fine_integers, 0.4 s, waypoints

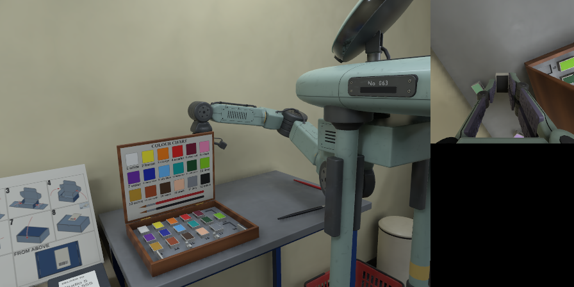R 591 275 82, 1 1 -100, -96 29 0, 24. Base. Camera -354 620 422, 90 -38 -20, -40 -92 -6
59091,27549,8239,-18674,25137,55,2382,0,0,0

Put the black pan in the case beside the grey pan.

56336,21506,8223,-14481,27875,134,1404,0,-10,0
